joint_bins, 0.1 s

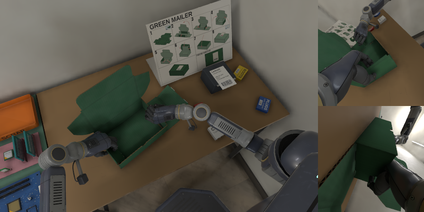R joints 78 28 -92 96 83 -31 -131, 552 -120 59, 93 9 -35, -6 99 9, 0, tips 16 38 106, 19 51 108, 7 45 63, -10 42 56, -22 42 51. L joints 43 65 -80 73 106 -73 -70, 504 114 57, 0 -15 -99, 2 99 -15, 17, tips 15 -31 123, 24 -63 125, 6 -62 123, -10 -41 60, -22 -40 54. Torso joints 537. Base. Camera 186 112 883, 37 -30 -88, -63 -77 -1

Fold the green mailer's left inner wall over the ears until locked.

128 128 128 128 128 128 128 1 128 128 128 128 128 128 128 128 128 128 128 128 128 128 128 128 128 128 128 128 128 128 5 129 127 127 127 128 127 127 129 127 127 127 127 128 128 128 128 128 128 128
